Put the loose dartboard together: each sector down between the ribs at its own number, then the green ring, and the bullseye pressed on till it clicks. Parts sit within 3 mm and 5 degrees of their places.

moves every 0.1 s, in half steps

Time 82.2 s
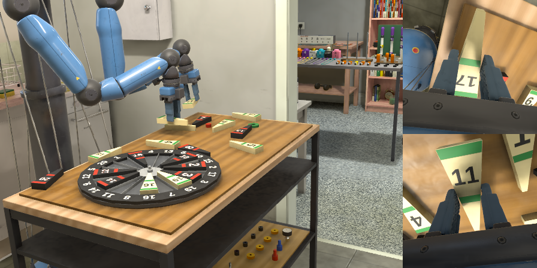C517 R468622711500600500555500584032e396586683 L485620782516599504591487461032e407598758

B500471500
B500461500
B499452500
B499446500
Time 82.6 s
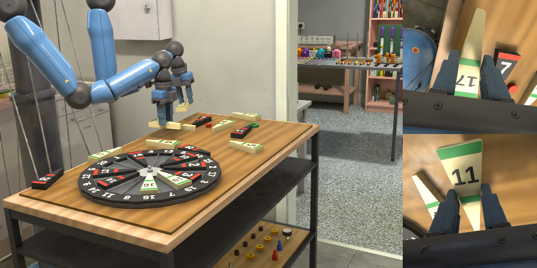C517 R459622697500600500555501584032e388586669 L477620768516599504591487462032e399598744

B499442500
B500441500
B500443500
B500447500
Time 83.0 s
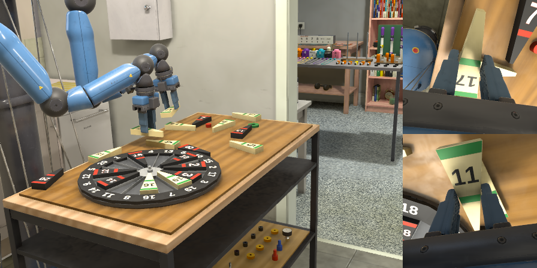C517 R445622674500600500555500584032e374586647 L463620745516599505591487461032e385598722

B499453500
B499460500
B500470500
B500481500
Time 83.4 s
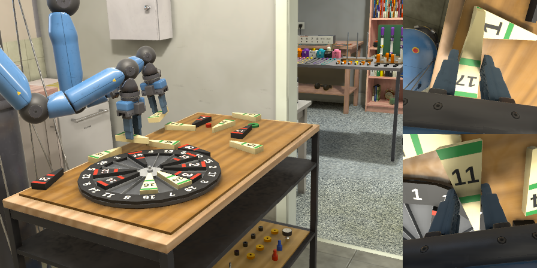C517 R435622658500600500555500584032e364586631 L453620729516599505591487461032e376598706

B500492500
hold
L504502506499500502500
hold
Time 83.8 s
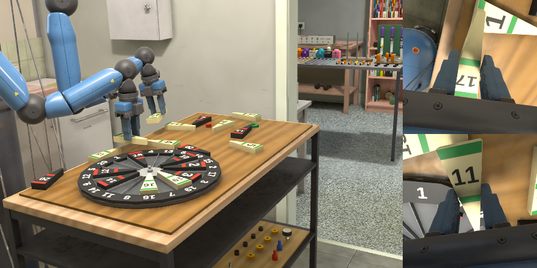C517 R435622657500600500555500584032e363586629 L453620728515599505591487462032e375598705

hold
hold
hold
hold
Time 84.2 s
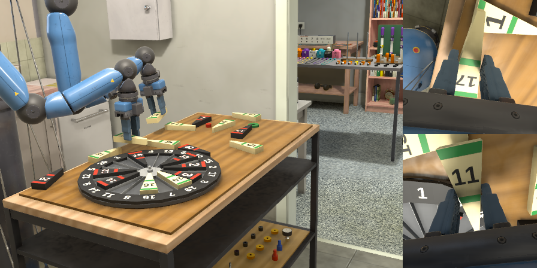C517 R434622657500600500555500584032e363586629 L452620728515599505591488461032e375598705

hold
hold
R502500487500488500500 L514500487498490499500
R501498471500476500500 L527498469496478498500
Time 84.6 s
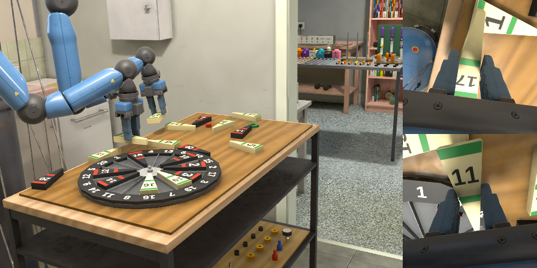C517 R435622656500600500552500586032e363586629 L454620727515599504593487465032e376598705

R502498456500470500500 L542490449496472495500
R505500446500466500500 L549486435494470495500
R506502440500464500500 L554490424493468496500
R506500436500464500500 L553498417492468498500
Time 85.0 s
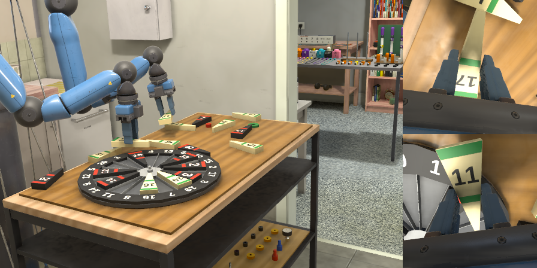C517 R436622645500600500528500596032e362587624 L464618713517598505598484487032e384598706

R509498435500464500500 L552500412491468500500
R510498436500464500500 L546502409490468502500
R509500435498464499500 L542502409492468503500
R509500435498466499500 L536502411492468503500
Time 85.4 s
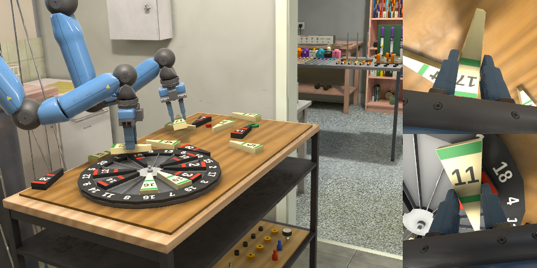C517 R438622631500600500501500600032e362588619 L475619693515599503598485513032e395596702

R507500434499466502500 L532504411491468504500
R505500433499464502500 L529504412493468505500
R504498435498464499500 L527504413495466506500
R502498434498464499500 L524504413495466509500
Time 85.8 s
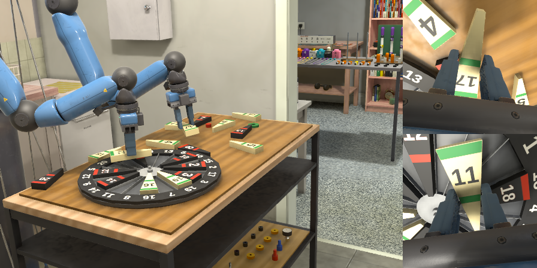C517 R439622616500600500474500597032e363588614 L482620673510599502592490538032e405593695

R500500435500464500500 L520504416495468509500
R500500435500464500500 L517504419496468507500
R502498434500464500500 L504502426497466505500
R504498435500464500500 L493502434496466503500
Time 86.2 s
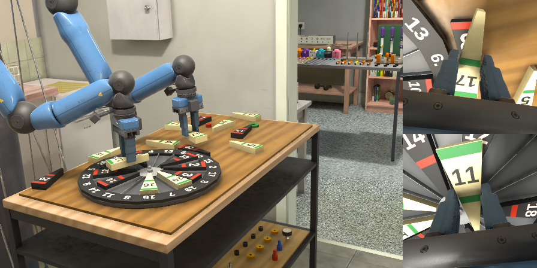C517 R439622601500600500448500585032e364587608 L485621655504600502580496560032e414588687

R504498435500464500500 L500502433496468503500
R503498437498464499500 L514500429498468504500
R506500440498464499500 L523498429498468504500
R507502447500466500500 L525500434496468503500
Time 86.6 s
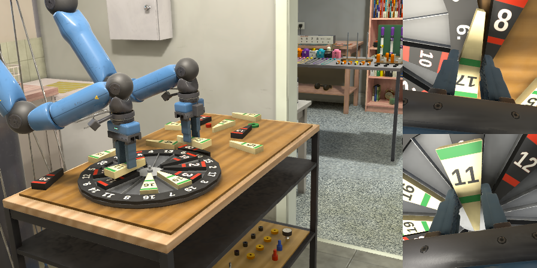C517 R440622587500600500426500568032e365586603 L487621640501600501562499578032e420582679

R505508460500468500500 L521500450497470501500
R500516473500474500500 L515498467498476499500
R500510487498484499500 L505498485500486500500
L500498496
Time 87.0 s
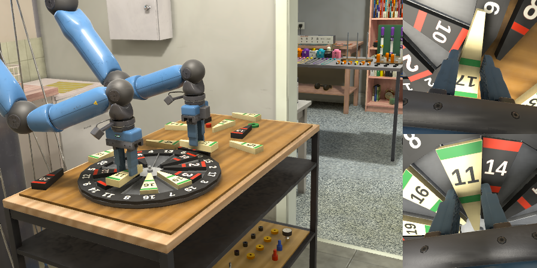C517 R441625580500600500415500552032e366585600 L490621632500600500547500588032e424578674

hold
R499500502
hold
hold
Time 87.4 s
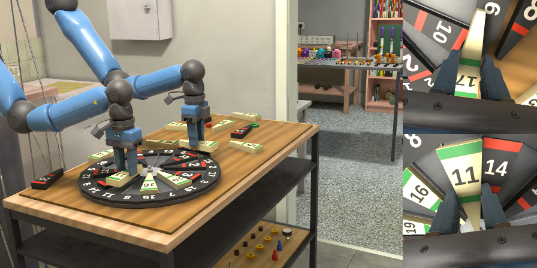C517 R441625580500600500415500552032e366585600 L490621632500600500547500588032e424578674

R498498499
L498500499
R498500499
hold
